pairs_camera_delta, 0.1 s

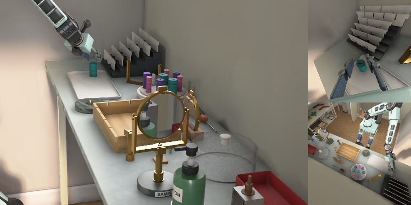R -262 -194 2187, 24 31 92, 94 13 -30, 46. Base. Camera 678, 3 -94 -35

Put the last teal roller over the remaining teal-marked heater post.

position x=-1 y=+15 z=+6 | base forward=+0 left=+0 turn_left=+0.0
